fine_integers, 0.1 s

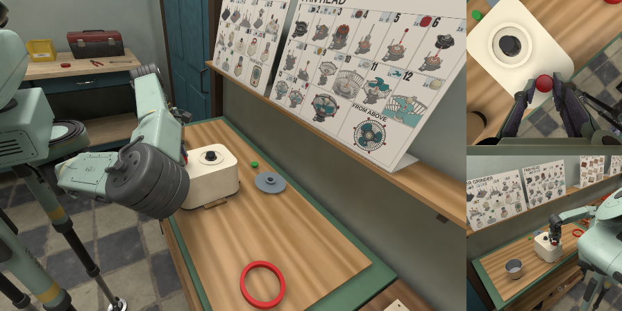R 512 7 179, 20 -19 -96, -68 -74 0, 32. Base. Camera 365 -591 615, 40 71 -58, 88 -47 3
51185,707,17927,28083,-10952,3928,3156,0,0,0

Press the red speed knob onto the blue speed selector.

51185,707,16927,28093,-10941,3946,2341,2,-11,-1
